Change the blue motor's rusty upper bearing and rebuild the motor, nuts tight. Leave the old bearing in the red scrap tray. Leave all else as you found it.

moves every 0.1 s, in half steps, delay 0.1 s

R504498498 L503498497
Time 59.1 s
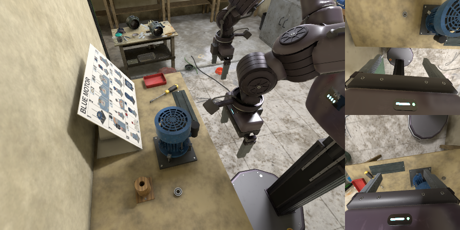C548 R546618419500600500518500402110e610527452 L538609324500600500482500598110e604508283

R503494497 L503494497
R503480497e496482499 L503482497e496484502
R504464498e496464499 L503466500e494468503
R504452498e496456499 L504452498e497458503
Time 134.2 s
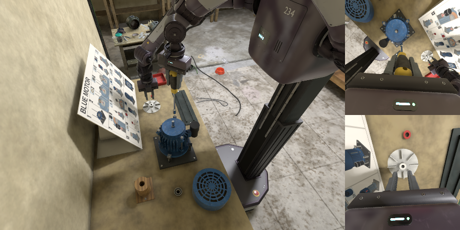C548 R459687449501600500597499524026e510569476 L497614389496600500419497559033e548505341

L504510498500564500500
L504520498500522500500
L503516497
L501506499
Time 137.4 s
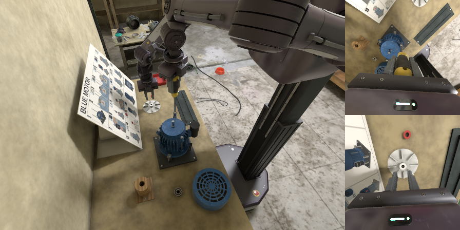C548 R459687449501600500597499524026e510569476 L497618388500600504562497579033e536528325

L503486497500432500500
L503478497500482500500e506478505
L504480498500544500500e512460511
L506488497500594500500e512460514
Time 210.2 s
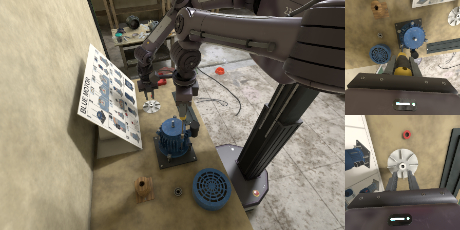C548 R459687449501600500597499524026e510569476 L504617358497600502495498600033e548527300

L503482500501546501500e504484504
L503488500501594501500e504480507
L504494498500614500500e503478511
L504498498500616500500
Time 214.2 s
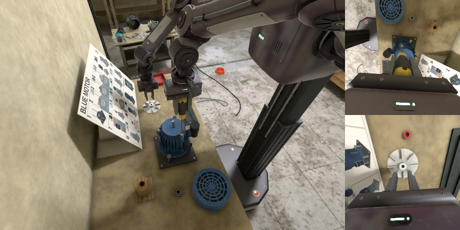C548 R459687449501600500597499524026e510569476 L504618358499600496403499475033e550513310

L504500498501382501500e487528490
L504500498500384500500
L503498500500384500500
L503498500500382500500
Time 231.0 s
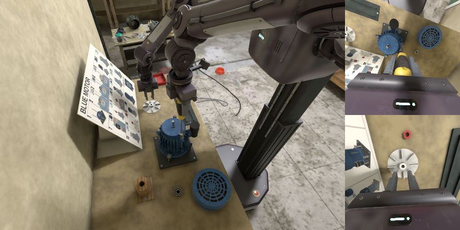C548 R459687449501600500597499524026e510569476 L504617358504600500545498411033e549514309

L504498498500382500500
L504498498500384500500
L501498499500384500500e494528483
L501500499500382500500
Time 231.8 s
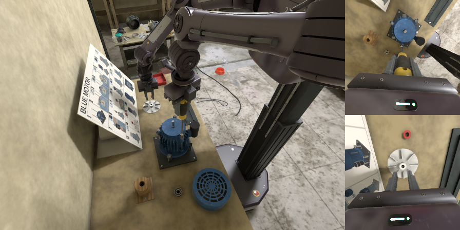C548 R459687449501600500597499524026e510569476 L504617358499600503577499563033e549525300

L504498498500384500500e493516499
L504500498500392500500
L503498497500432500500
L501498499501476501500
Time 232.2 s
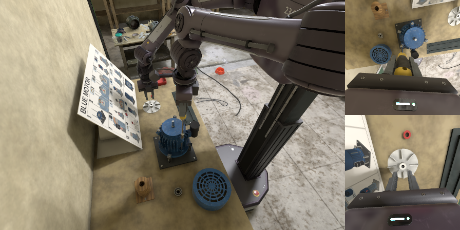C548 R459687449501600500597499524026e510569476 L504617358497600501502499600033e548528299

hold
L504498498500500500500
hold
L501498499501500499500e497492509
L499498499500506497500e498480514
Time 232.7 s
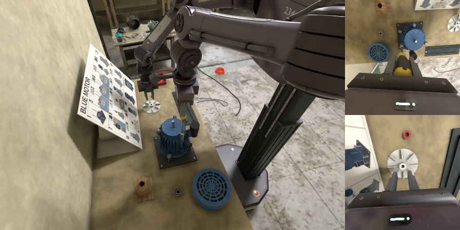C548 R459687449501600500597499524026e510569476 L504617358497600501491498600033e548529299

L500494500500546497500e502468518
L503492500500588500500
L504494501501606501500
L507498501500608500500
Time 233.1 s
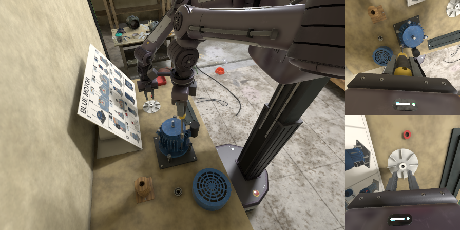C548 R459687449501600500597499524026e510569476 L503616358499600502525498597033e549523302

L506498500500608500500
L504498501500608500500
L504498501500610500500e499478521
L506498500500610500500
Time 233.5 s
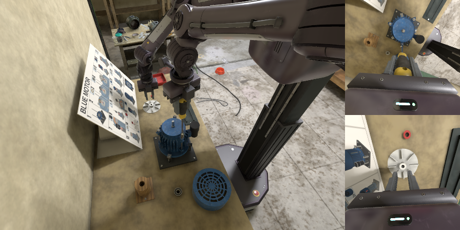C548 R459687449501600500597499524026e510569476 L504616359501600503588498548033e549520304

L508498500500608500500e502474524
L507498498501610501500
L506498497501610501500
L506498497500608500500e502472530
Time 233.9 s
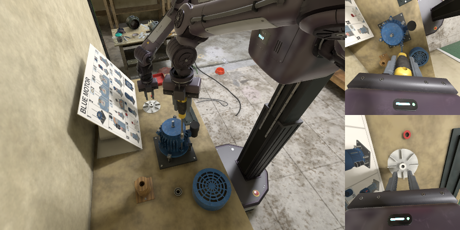C548 R459687449501600500597499524026e510569476 L504616359503600501594498467033e550514308

L506498497499608501500
L506496497500610500500
L506498497500610500500e500494511
L503498497501608501500e499502504
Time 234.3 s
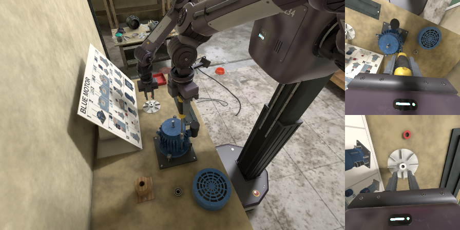C548 R459687449501600500597499524026e510569476 L505616359503600499539498408033e552508314

L503500494500608500500e496506499
L503498494500610500500
L501498496500610500500e497500503
L501498499500610500500e497502500
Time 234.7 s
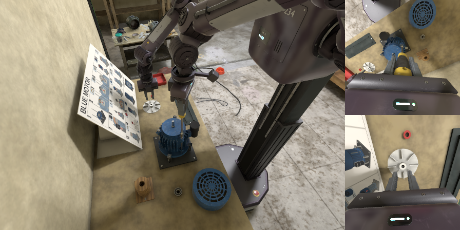C548 R459687449501600500597499524026e510569476 L505616358501600497458498409033e552507314

L501498499500610500500e499504499
L500498497500608500500e498506496
L500498497500608500500e497504497
L501498499501610499500e497506494
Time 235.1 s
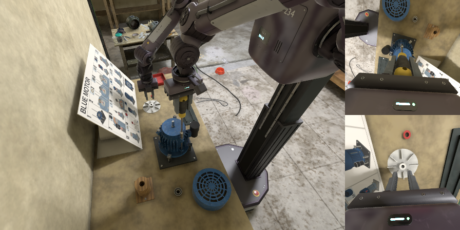C548 R459687449501600500597499524026e510569476 L504616358499600497405498470033e552508313

L501498499501610499500
L501498499500608500500
L501498501500610500500
L501498501500602500500
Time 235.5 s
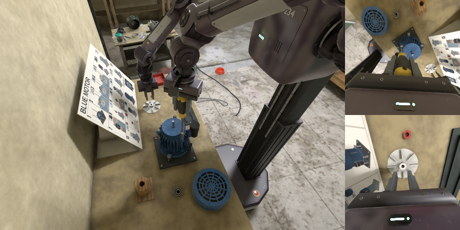C548 R459687449501600500597499524026e510569476 L504616358498600499409499540033e553506314

L500504500501562501500
L501508499501522501500
L504512496500504500500
L503512497
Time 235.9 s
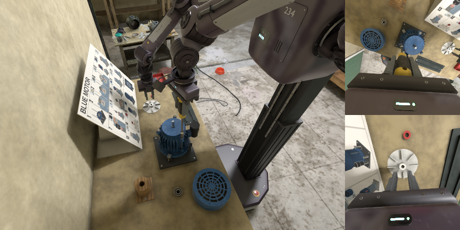C548 R459687449501600500597499524026e510569476 L503617359497600501447498585033e554504316

L503508500
hold
hold
hold
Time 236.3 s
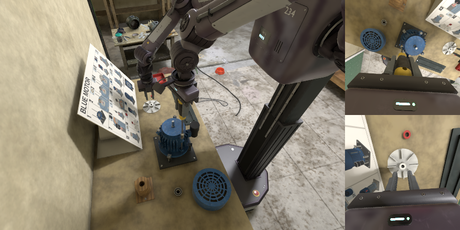C548 R459687449500600500597499524026e510569476 L503619358498600500447499585033e553505317

L503502497501450501500
L506502497501400501500
L507502496500384500500e479548464
L507502496500382500500e478550468
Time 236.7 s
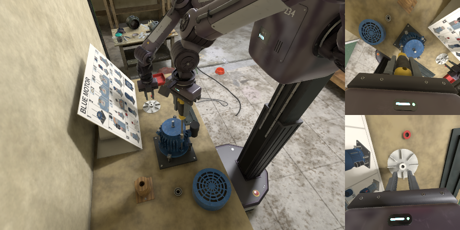C548 R459687449501600500597499524026e510569476 L503619358497600499420498560033e552507314

L507502496500382500500e484538479
L507502498500382500500e485532486
L506500500501382501500
L506500500501382501500
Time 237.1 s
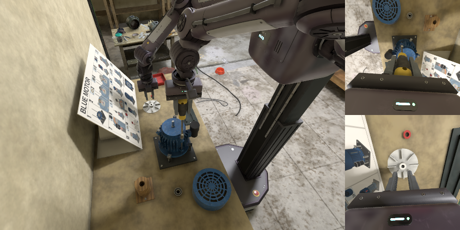C548 R459687449501600500597499524026e510569476 L504619358499600497401498487033e549515309

L504502501501382501500e488528492
L503502503501382501500e490518499
L503500503501382501500
L502498504500382500500
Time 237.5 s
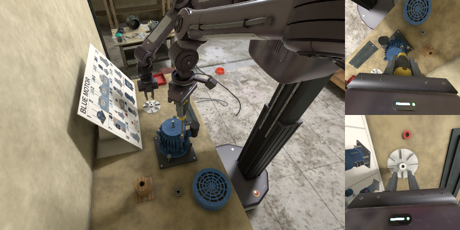C548 R459687449501600500597499524026e510569476 L505620358501600497458498409033e547521306

L502498504500382503500e494522495
L503498503500382503500e498512496
L503498503500382503500e501500499
L503498503501384501500e500504497
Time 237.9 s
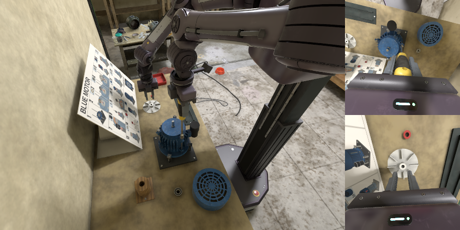C548 R459687449501600500597499524026e510569476 L505620359503600498535497406033e546525305

L503498500501384501500e500506494
L503498500501382501500e500506494
L501498499501382499500
L501498496501382499500e501506496
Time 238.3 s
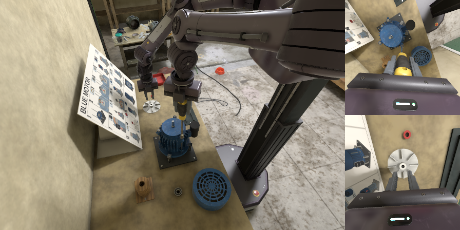C548 R459687449501600500597499524026e510569476 L505619360502600501595498468033e547525303

L501498496501382499500e503500497
L501498496500384500500e499506499
L501498496499384499500e496506502
L500498494500382497500e497506500
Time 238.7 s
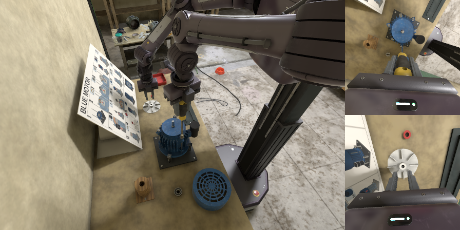C548 R459687449501600500597499524026e510569476 L504619359500600503578498562033e547527301

L500498494500382497500
L503498494499390499500
L504498496500432500500
L503498497500476500500
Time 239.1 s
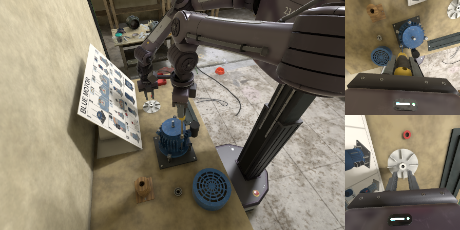C548 R459687449501600500597499524026e510569476 L503619359499600502503498600033e547530300

hold
hold
L503492500e500484508
L501486499500508500500e502472513
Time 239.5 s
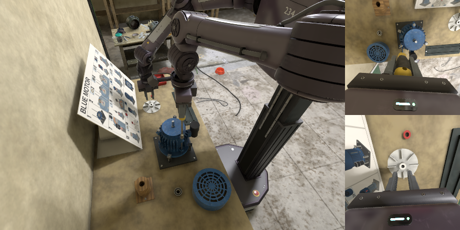C548 R459687449501600500597499524026e510569476 L503619358498600502492498600033e547530300

L503484500500546500500e503466517
L504490501500586500500e503470517
L504494501500604500500e502476516
L504496501500608500500
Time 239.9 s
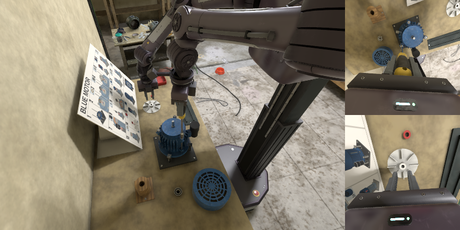C548 R459687449501600500597499524026e510569476 L503617359499600502525498597033e548524302

L504498501500610500500
L506498500500610500500
L507498501501608501500
L508498500501608501500
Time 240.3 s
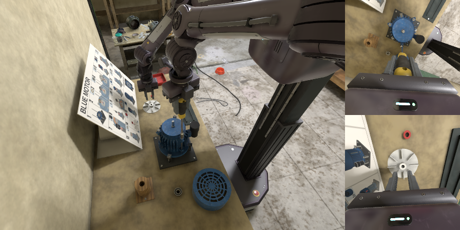C548 R459687449501600500597499524026e510569476 L503617359501600502583498555033e549519305

L508498497500610500500e502476524
L506498497499610501500e502472527
L507498498500608500500
L506498497500608500500e505474524
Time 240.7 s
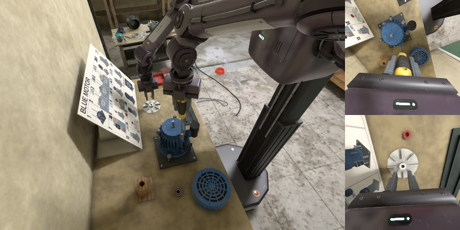C548 R459687449501600500597499524026e510569476 L504617359502600501597498476033e550514309

L505498494500610500500
L505496494501608501500
L505498494500608500500e503488514
L504498496500610500500e497498506
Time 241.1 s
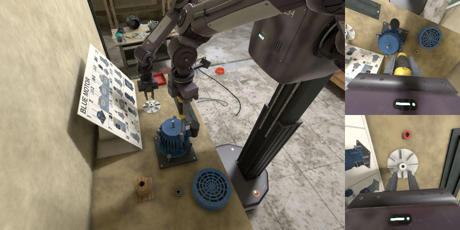C548 R459687449501600500597499524026e510569476 L505617359502600499539498408033e552508313

L503498497500610500500e494504500
L501498496500608500500
L501498496500608500500e499504499
L501498496500610500500e497508494
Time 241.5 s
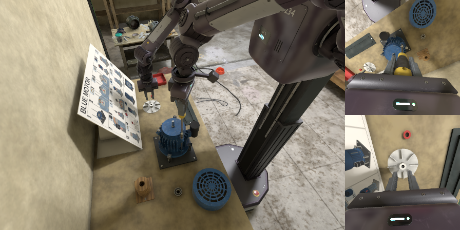C548 R459687449501600500597499524026e510569476 L505617358501600498468498405033e552507314

L501500496500610500500e497508494
L500498497501608499500e498506496
L501498499501608499500e499504499
L500498497500610500500e497506494
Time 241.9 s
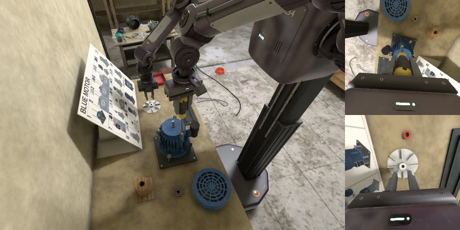C548 R459687449501600500597499524026e510569476 L504617358499600498405498470033e552508312

L500498500500610500500
L500498500500610500500
L500498500501610501500
L501500501500602500500
